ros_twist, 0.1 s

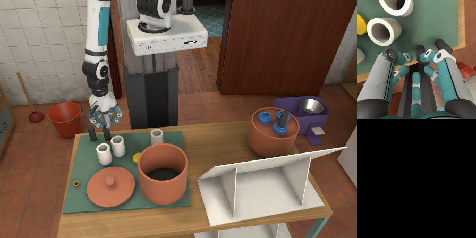R 355 -272 114, 0 1 -100, -100 -8 0, 33, tips 0 -24 146, 24 -8 147, 14 20 147, -15 20 146, -23 -7 146. Base. Camera 1265 -246 922, -71 21 -67, 28 96 1

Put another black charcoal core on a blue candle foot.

twist: {linear: {x: -0.005, y: -0.016, z: -0.003}, angular: {x: 0.00, y: 0.00, z: 0.00}}
gripper: {position: 0.033}
thumb: {thumb_x: 0.000, thumb_y: 0.000, thumb_z: 0.000}
index: {index_x: 0.000, index_y: 0.000, index_z: 0.000}
middle: {middle_x: 0.000, middle_y: 0.000, middle_z: 0.000}
ring: {ring_x: 0.000, ring_y: 0.000, ring_z: 0.000}
little: {little_x: 0.000, little_y: 0.000, little_z: 0.000}
cmd_vel: {linear: {x: 0.000, y: 0.000}, angular: {z: 0.00}}
